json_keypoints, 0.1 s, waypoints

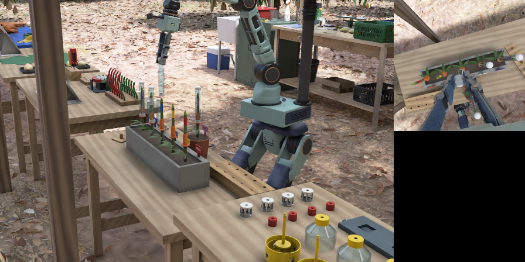R 559 -145 1184, 21 -6 -98, -25 -97 0, 25. Camera 1863 1502 1550, -64 -70 -31, -74 67 1
{"arm": {"points": [534.0, -138.0, 1300.8, 565.1, -123.1, 1183.7, 553.7, -166.6, 1183.8]}}

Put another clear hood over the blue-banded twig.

{"arm": {"points": [534.4, -138.5, 1284.7, 565.2, -124.9, 1167.6, 554.5, -165.6, 1167.6]}}
